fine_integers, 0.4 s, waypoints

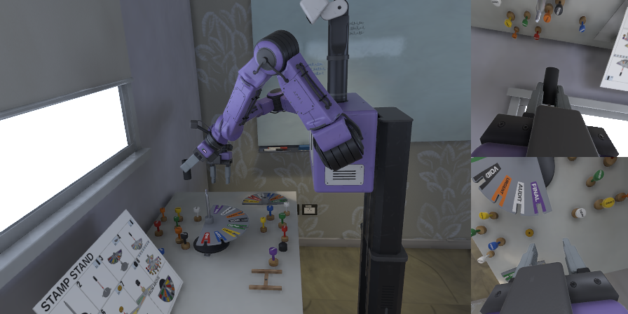R 497 -215 170, 2 17 -99, 99 -12 0, 53. L 552 41 331, 77 -3 -64, 4 100 0, 26. Base. Camera 185 1148 730, 17 -94 -31, -99 -15 -7
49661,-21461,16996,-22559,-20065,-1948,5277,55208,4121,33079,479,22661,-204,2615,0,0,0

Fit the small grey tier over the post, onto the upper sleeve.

39051,-31374,9572,-22647,-21585,-213,5277,49958,-82,28992,2711,22556,-1335,40,6,0,0
